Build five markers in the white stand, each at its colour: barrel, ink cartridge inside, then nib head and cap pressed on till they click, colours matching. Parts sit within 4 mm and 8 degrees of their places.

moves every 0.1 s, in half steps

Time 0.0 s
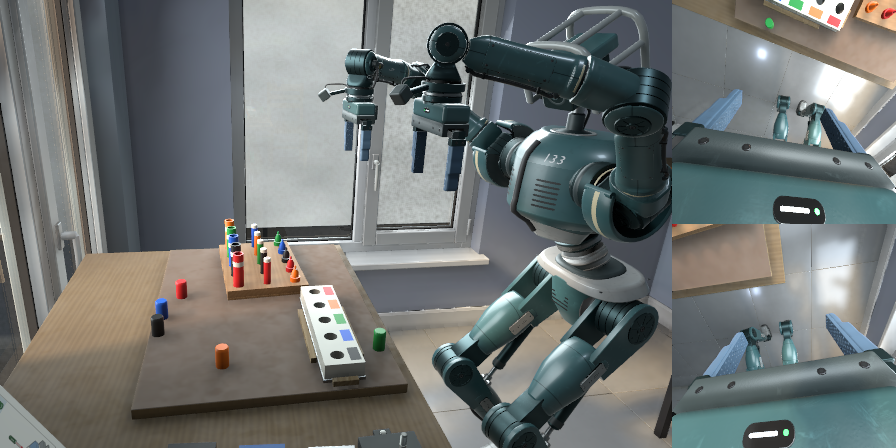C519 R514566565501600500469500595110e556523626 L542554462500600500470500595110e614516450

hold
B503501503
B510505509
B520510518
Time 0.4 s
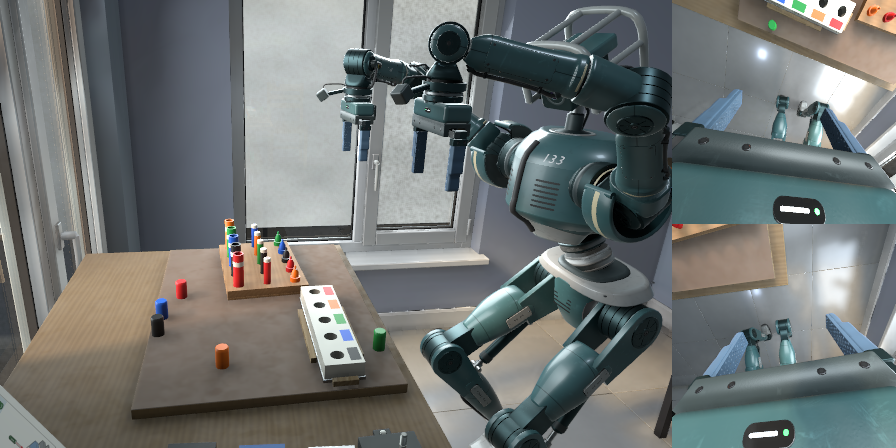C519 R512566562501600500468500595110e554523624 L542553459500600500469500595110e614516449

B531515528
B540519536
B547523543
B553526549
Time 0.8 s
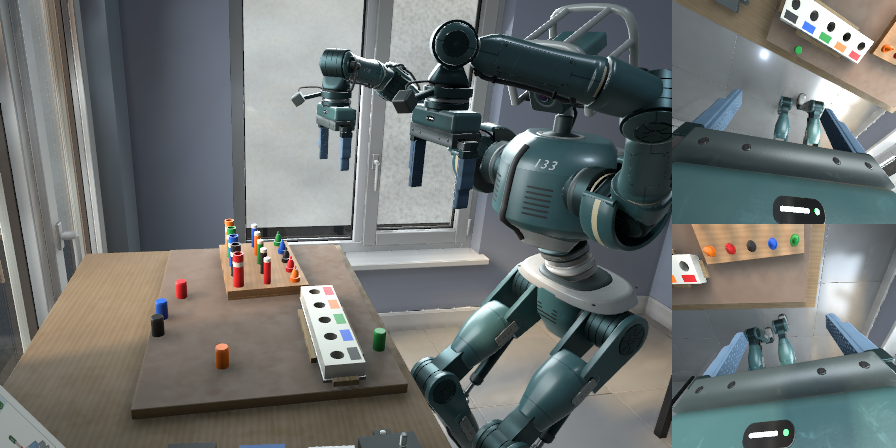C519 R498566533501600500458500591110e536523602 L539553434500600500458500591110e613516434

B557529554
B560531557
B562532557
B561531557
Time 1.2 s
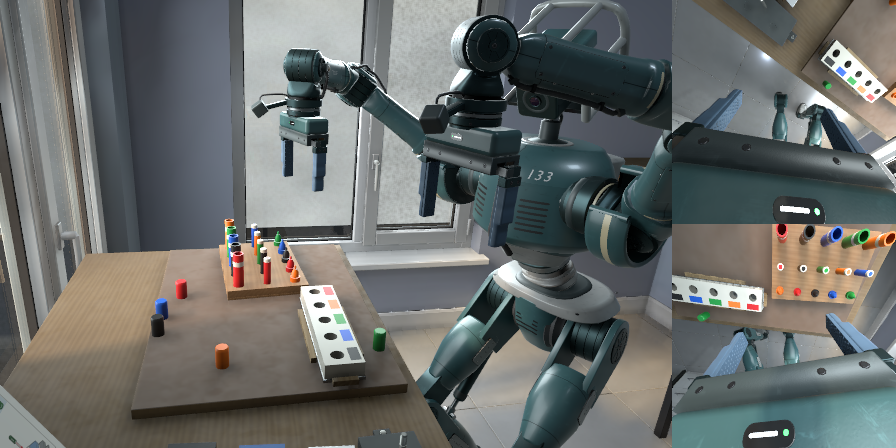C519 R484566488501600500443500582110e510523563 L541554398500600500444500583110e613516410

B559530555
B554528551
B549525545
B542521539
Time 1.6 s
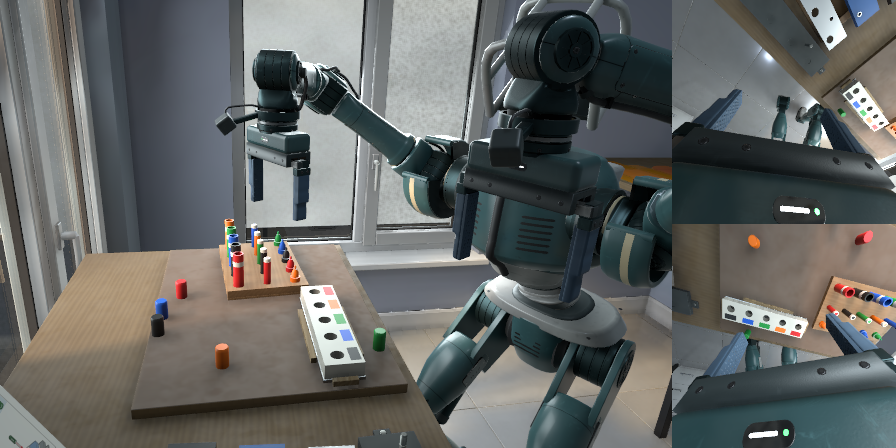C519 R478566447501600501432500573110e492523524 L547554366500600500433500574110e617516388

B533516531
B524511522
B514506513
hold
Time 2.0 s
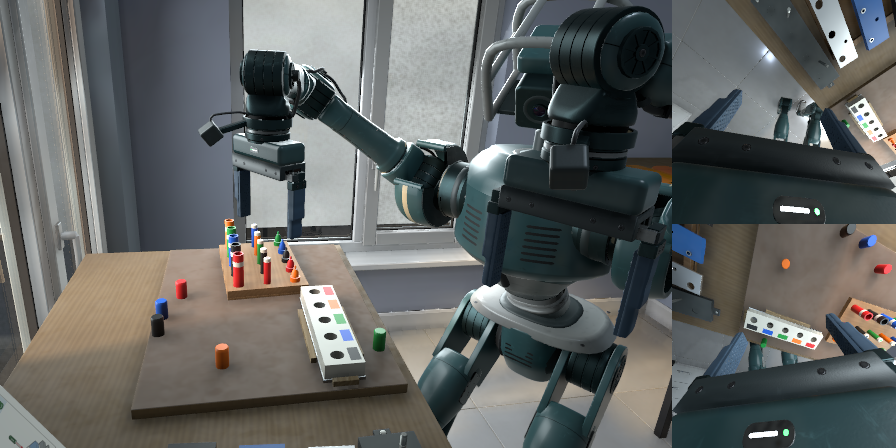C519 R477566431501600501428500569110e486523505 L551554353500600500428500570110e620516378

hold
hold
hold
hold
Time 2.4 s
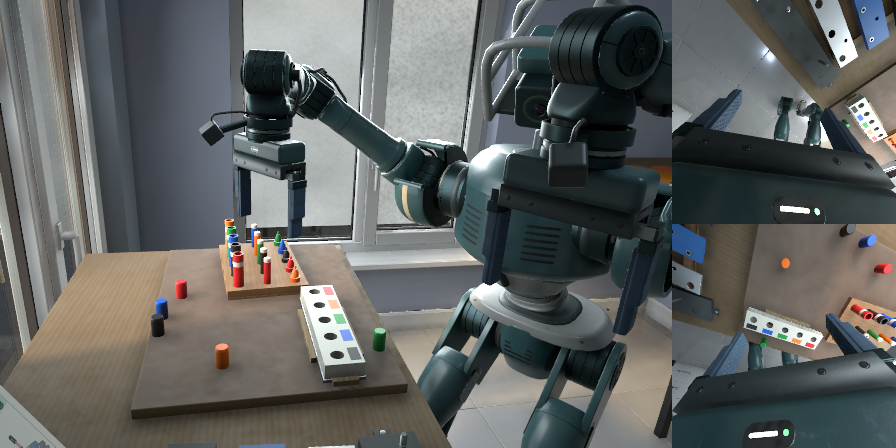C519 R477566431501600501428500569110e486523505 L551554354500600500428500570110e620516378

hold
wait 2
R500502500 L500496500
Re496492502 L500488500e500488500
Re495486503 L500482500e500480500
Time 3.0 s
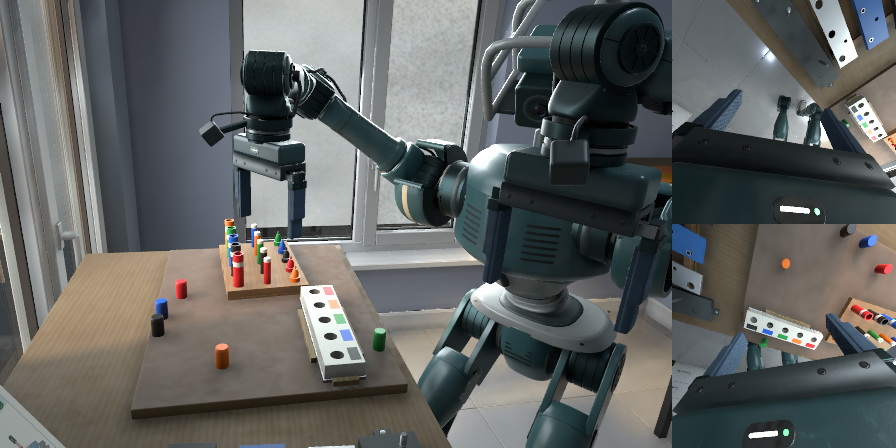C519 R477566431501600500428500569110e486523505 L551552354500600500428500570110e620515378

Re495482503 L500476500e501474498
Re492482504 L500472500e500472500
Re492478504 L500466500e500466500
R500502500e492474504 L500464500e500462500
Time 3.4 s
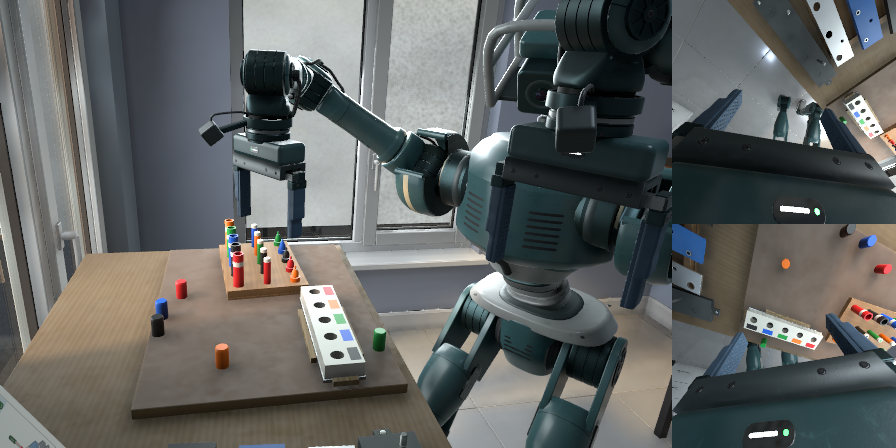C519 R477566431501600501428500569110e484519506 L551546354500600500428500570110e620509378

Re490472502 L500460500e500460500
Re490472502 L500458500e500458500
Re490474502 L500458500e500458500
Re492474501 L500458500e500458500
